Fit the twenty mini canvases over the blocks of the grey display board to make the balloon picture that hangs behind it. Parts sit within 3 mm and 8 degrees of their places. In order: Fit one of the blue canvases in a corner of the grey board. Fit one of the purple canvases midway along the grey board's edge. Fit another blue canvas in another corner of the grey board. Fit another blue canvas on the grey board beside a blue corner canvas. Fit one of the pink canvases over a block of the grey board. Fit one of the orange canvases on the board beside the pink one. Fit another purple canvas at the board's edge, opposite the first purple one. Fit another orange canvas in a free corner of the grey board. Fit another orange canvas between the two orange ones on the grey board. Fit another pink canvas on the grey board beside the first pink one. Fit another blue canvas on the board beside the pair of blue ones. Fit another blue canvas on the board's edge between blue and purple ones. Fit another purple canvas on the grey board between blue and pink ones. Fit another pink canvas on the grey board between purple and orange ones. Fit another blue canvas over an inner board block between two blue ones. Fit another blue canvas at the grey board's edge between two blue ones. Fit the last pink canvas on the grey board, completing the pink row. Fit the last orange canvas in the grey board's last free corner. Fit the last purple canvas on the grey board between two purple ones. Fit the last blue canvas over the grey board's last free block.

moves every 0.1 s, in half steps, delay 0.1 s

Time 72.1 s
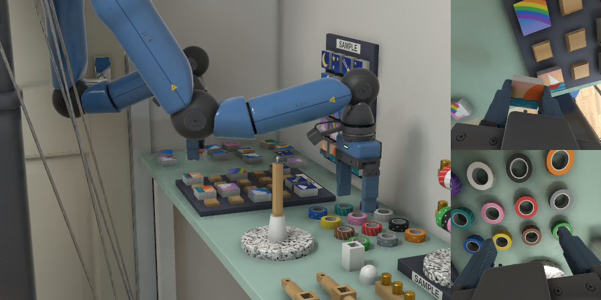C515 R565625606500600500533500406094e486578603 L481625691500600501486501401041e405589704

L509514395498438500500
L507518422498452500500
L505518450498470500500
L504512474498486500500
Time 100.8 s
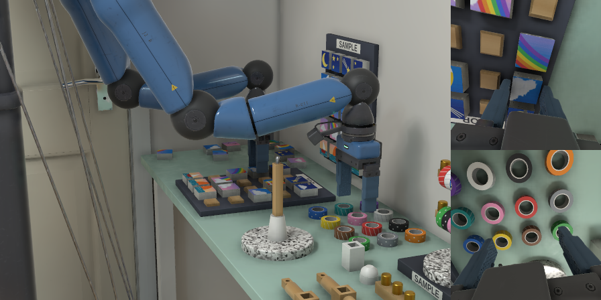C515 R565625606500600500533500406094e486578603 L519632696500600500470500595046e439583701

L476472552500462500500
L464490578500442502500
L454500596500428502500
L449500607500420500500
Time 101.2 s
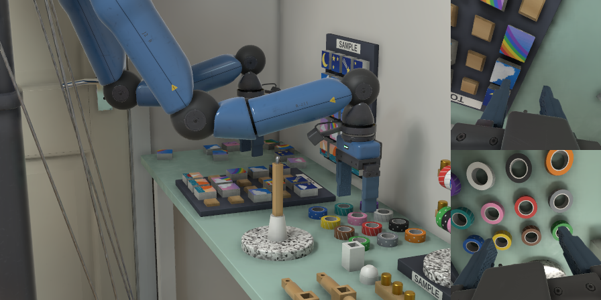C515 R565625606500600500533500406094e486578603 L513626707500600500444500583046e435584704

L448500611502416500500
L448500611502416500500
L452506606502422500500
L456514595500430500500
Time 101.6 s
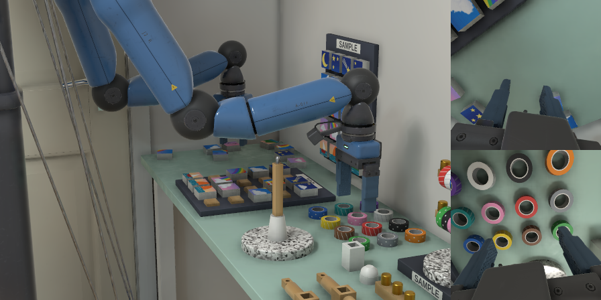C515 R565625606500600500533500406094e486578603 L502626731500600500406501534046e427586709

L468518569500448500500
L480518543502468500500
L491512521502484502500
L496504507
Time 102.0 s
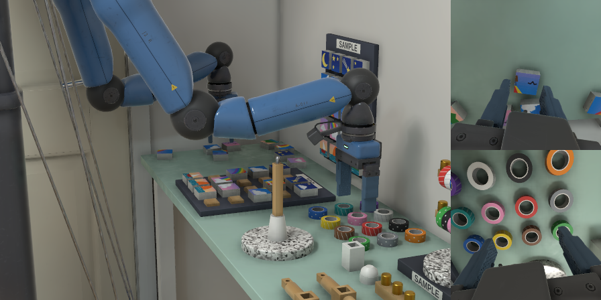C515 R565625607500600500533500406094e486578603 L494629746501600500400501494046e424587712

hold
hold
L500516500500500500510
L500534500
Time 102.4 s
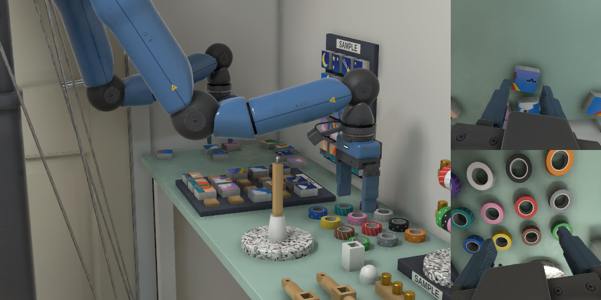C515 R565625606500600500533500406094e486578603 L494630747500600500400500492046e424587712

L500540500
L500536500
L500528498
L500518498
